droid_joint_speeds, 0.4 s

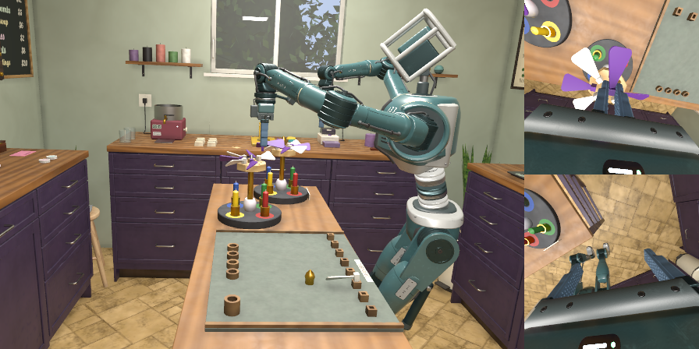R joints -22 128 34 113 -55 83 -141, 383 -291 1139, 0 0 -100, 0 -100 0, 110. L joints 107 45 -89 83 100 -106 -123, 505 267 1134, -1 4 -100, -30 95 4, 12. Torso joints 419. Base. Camera 189 1582 1368, 23 -94 -24, -97 -24 4

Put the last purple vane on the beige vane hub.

[0.00, 0.00, 0.00, 0.00, 0.00, 0.00, 0.00, 0.00, -0.05, 0.02, -0.01, 0.04, -0.03, 0.05, 0.00, 1.00, 0.000, 0.000, 0.000, 0.000]
